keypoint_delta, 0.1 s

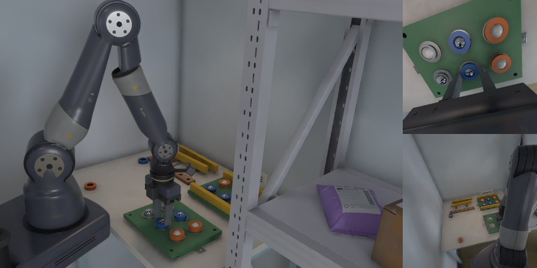R -82 630 956, 1 100 0, 65 0 -76, 40. Base. Camera 1481, 2 36 93, 100 -5 0

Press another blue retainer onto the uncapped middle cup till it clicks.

R500500500508500490492500510 B500500500
